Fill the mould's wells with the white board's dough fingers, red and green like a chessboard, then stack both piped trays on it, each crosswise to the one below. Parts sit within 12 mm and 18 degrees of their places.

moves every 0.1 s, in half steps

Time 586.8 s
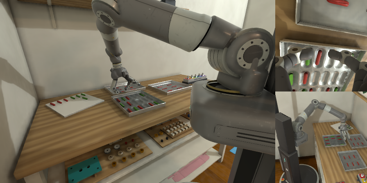C519 R471572464512598514578482560030t500472658i530625657m500525660r470625657e480471363

R371500484500482510500e490522498
R373500484498482510500e493526507
R372500486498480510500
R372500486500482510500
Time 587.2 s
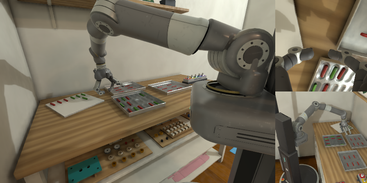C519 R442572460504599515570487570030t500472658i530625657m500525660r470625657e478477364

R372498486500482510500
R376500487498482510500
R392500490498484510500
R416502492499488508500
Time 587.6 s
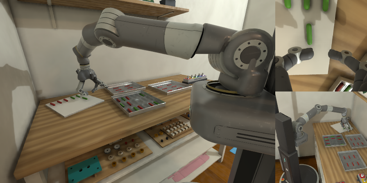C519 R412572456496599514559492580030t500472658i530625657m500525660r470625657e477487372

R446506496499492508500
R473510501
R491508502
hold
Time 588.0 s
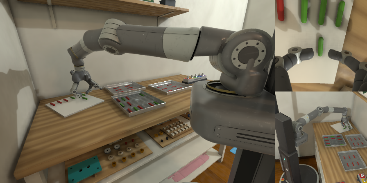C519 R404574456493599513557494582030t500472658i530625657m500525660r470625657e478492377

hold
hold
R502514502t500505500m500495500
R502526502502502500500
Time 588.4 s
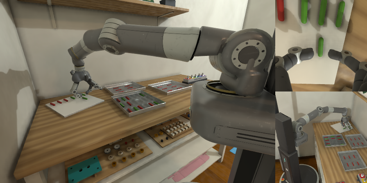C519 R404574456492599513557494582029t500472658i530625657m500525660r470625657e478492377

R502530502m500495500
R502522500t500503500m500495500
R502514500t500503500m500495500
R500508500t500503500m500495500
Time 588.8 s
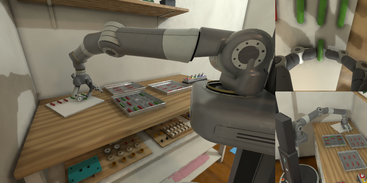C519 R404580456492599513557493582018t500477658i530625657m500518660r470625657e478494377

R500504500t500504500m500495500
Rt500504500m500495500
Rt500504500m500495500
Rt500504500m500495500
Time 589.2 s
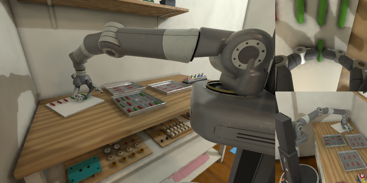C519 R404580456492599513557493582007t500482658i530625657m500512660r470625657e478494377

R500494500t500504500m500495500
R502486500t500501499i500498501m500498499r500498502
R506476499500502500500i500495504m500498498r500495504
R517470495500504500500i500494505
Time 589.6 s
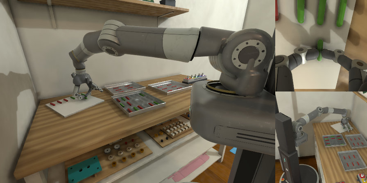C519 R405578456492599514558493581005t500483658i530622659m500511661r470623659e478492376

R543470488498506498500t500502499m500497498r500496503e494458456
R570476483496510497500i500496504r500495504
R592482477497514495500i500496503
R607488473497516495500
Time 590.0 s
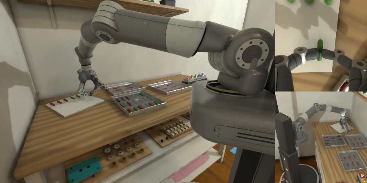C519 R419572453494599512564494577004t500483658i530617663m500510660r470617663e477480365

R615492471497518495500i500499500r500498502
R622498468495520493500i500499500e513446452
R626500469493520493500e514454458
R626500469493518495500r500501499e517458466
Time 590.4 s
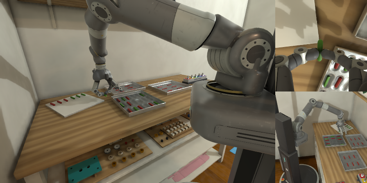C519 R445571446498599510574495567004t500483658i530614665m500510660r470615665e480467353

R624500468495518495500e519458473
R626500471495520493500e520460479
R622506470493520493500r500499500e516468489
R617516471493518495500e513476496
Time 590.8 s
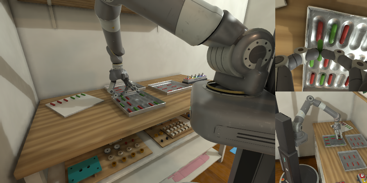C519 R469572440501600507582495558004t500483658i530614665m500510660r470616664e485457348

R598524478495514495500
R572528483496512497500
R543528490
R519524497498502498500
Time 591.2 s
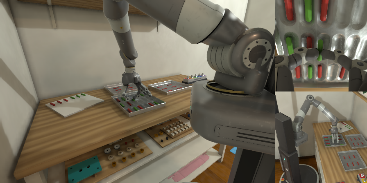C519 R489578435503600503587496549004t500483658i530614665m500510660r470615665e486455350

R504518501
R500512500
hold
hold
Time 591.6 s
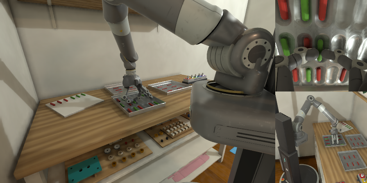C519 R490580435504600503587495549004t500483658i530614665m500510660r470615665e485457351

hold
R498500500t500501499m500498499
Rt500501500m500499500
R498500500t500499500m500501500
Rt500497500m500503500
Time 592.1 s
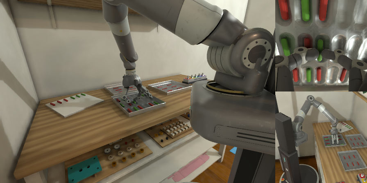C519 R490580435504600503587495549004t500483658i530614665m500511660r470615665e485457351

R500498500t500495500m500504500
R500494500t500491500i500504497m500511500r500504497
R500484500t500491500i500507495m500512500r500507495
R496476499t500494500i500507495m500510500r500508494
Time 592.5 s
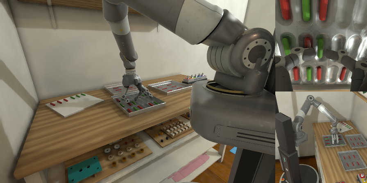C519 R489579435504600503587495549021t500475658i530617662m500520660r470618662e486456350

R484470499502500500500i500506496
R464470499504498501500i500504497r500503497
R431478497507494503500i500502498r500502498
R405486496511490506500
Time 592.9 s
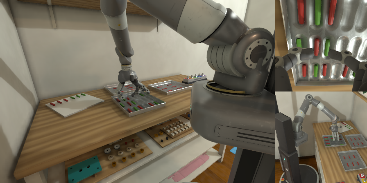C519 R481573435503600506586495550030t500472658i530622659m500525660r470623658e486455345

R387494497513490507500i500504497e483530460
R376498497513490507500i500505496
R372500496513488507500
R374500497515488509500i500501499
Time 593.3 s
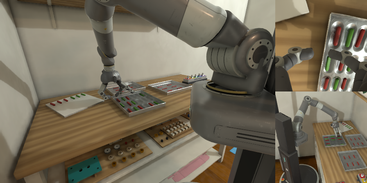C519 R454572434498599515582493557030t500472658i530625657m500525660r470624657e482462338

R374500497514488511500
R372500496514488511500
R372502496512488510500e479550490
R372502496512488510500
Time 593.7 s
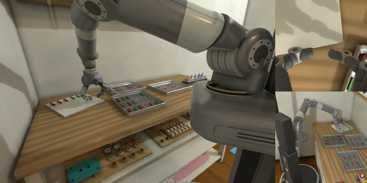C519 R426572433490596524577492563030t500472658i530625657m500525660r470624657e478472335

R374500497514488511500
R374500499514488511500
R374500499514486513500
R374500501512486512500
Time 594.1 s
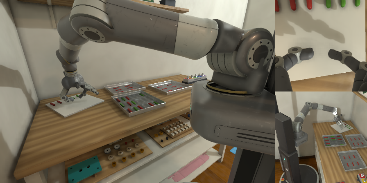C519 R398572432481593532571490569030t500472658i530625657m500525660r470624657e474484338

R378500499512488512500
R382500502512488512500
R394500500510490512500
R414500502508492512500
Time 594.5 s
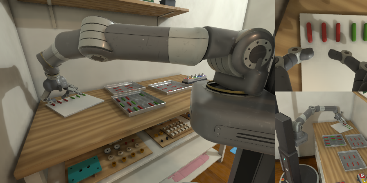C519 R373572432472588538566489574030t500472658i530625657m500525660r470624657e472497349

R444504504506494509500
R471508505503496505500
R487504504
hold
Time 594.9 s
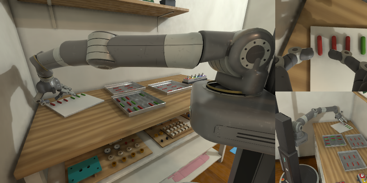C519 R364573432469587539564489576030t500472658i530625657m500525660r470624657e472503357

hold
R502514502500492502500t500504500m500496500
R503530505500486502500t500505500m500495500
R503532505502488502500t500505500m500495500
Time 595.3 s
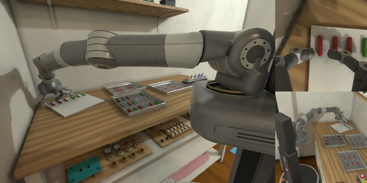C519 R365577432466586537560490579024t500475658i530625657m500522660r470624657e472503355

R502522502502490502500t500504500m500495500
R500514500t500503500m500495500
R500508500t500503500m500495500
Rt500503500m500495500e498512498
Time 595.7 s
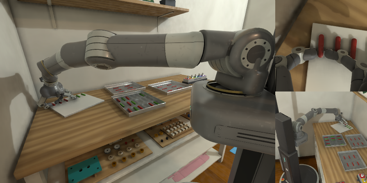C519 R364580432463586536557490582014t500479658i530625657m500517660r470624657e472503355

Rt500503500m500495500
Rt500504500m500495500
Rm500495499
R502498502t500504500m500495499
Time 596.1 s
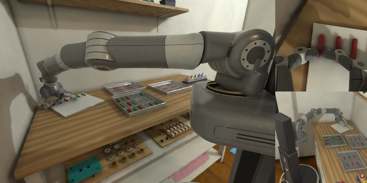C519 R364580432463586536557490582006t500482658i530625657m500512660r470624657e471504354

R504490503t500500499i500499501m500498499
R507478503500496498500t500500499i500496504m500498498r500496503
R518468503500490498500t500501499i500495505m500496498r500495504
R536470505498480500500m500497499r500495504
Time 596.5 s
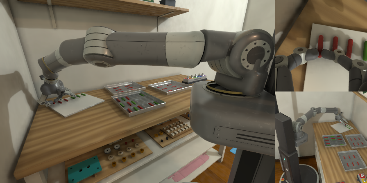C519 R366576433462586535554489584005t500482658i530622660m500510660r470621660e472499352

R554480506498470498500r500497503
R566484506500464498500t500502499r500497503
R574486508500460498500r500496503
R580488509499456496500r500496503
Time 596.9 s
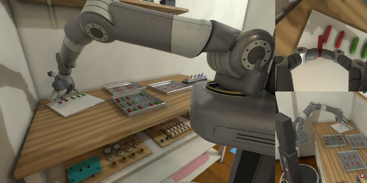C519 R378572434456586526534489593004t500483658i530618663m500510660r470618663e476479351

R584492510499454496500e543404563
R590496511499448496500e559404588
R596496510501442496500e563420595
R604496511501440496500e561442587
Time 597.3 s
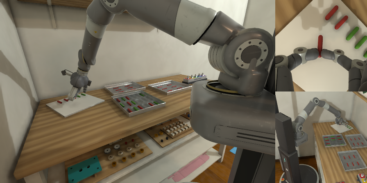C519 R399571436451587507491488599004t500483658i530617663m500510660r470615665e488458367

R608498512501436494500
R613500515501434494500
R623500517501430494500
R631500517501424496500
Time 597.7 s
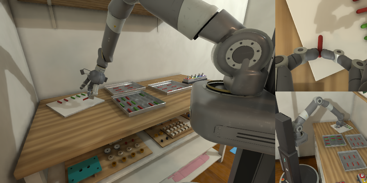C519 R424571437456589485445486582004t500483658i530617663m500510660r470614665e500450383

R633500517501422496500
R633502517501424496500
R631500517503424496500
R631500517503424496500
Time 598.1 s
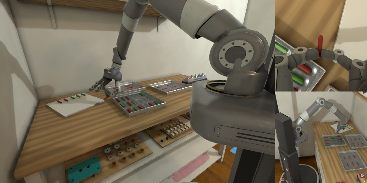C519 R452570439471590466409485537004t500483658i530617663m500510660r470614665e512447395

R634502515503424496500e531500532
R632506515503424496500
R630516512503426496500
R622526513502432498500
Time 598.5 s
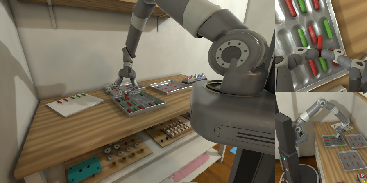C519 R481572441493591459403484481004t500483658i530617663m500510660r470614665e519446401

R597530512502446498500
R570530509501462496500
R540528505501478496500
R517524505
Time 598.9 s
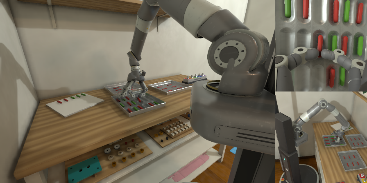C519 R496577443505591460413484453004t500483658i530617663m500510660r470614665e522447405

R506518503500498498500
R502512500
hold
hold
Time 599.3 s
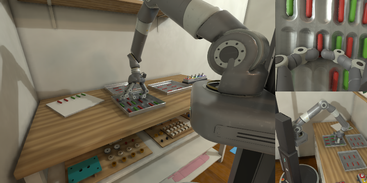C519 R497580443507591460414485451004t500483657i530617663m500510660r470614665e521448406

R498502500m500498499
Rt500501500i500501499m500499500
R496502499t500499500i500501500m500501500
R498502500500502500500t500498500m500502500
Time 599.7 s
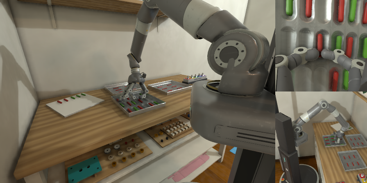C519 R497581443507591460414485451004t500483657i530617664m500510661r470614665e521448406

Rt500496500i500501499m500503499
R500498500t500495501m500504500
R500494500t500490501i500503498m500511500r500503498
R500486500t500488502i500505496m500512500r500507495
